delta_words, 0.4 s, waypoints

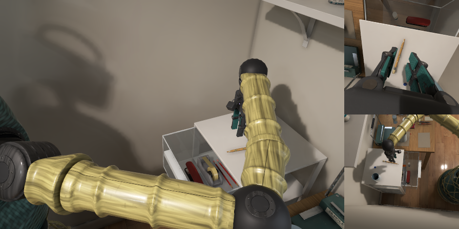R 255 605 719, 0 100 0, -24 0 97, 33. Camera 1605, 0 60 80, 100 0 0

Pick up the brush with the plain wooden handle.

R left 1 down 105 away 1 cw 1 close 6
